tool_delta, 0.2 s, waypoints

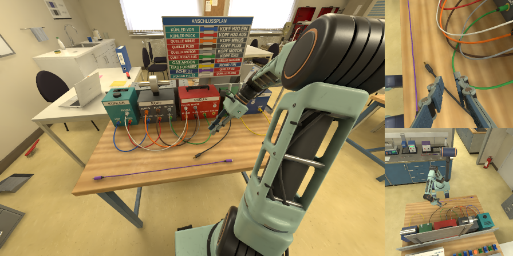R 103 427 480, -56 83 -8, -14 0 99, 25. Base. Head -9 41. Camera 546, 0 66 75, 100 0 0

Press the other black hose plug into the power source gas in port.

R519480517511500484500 B500500500 E501500
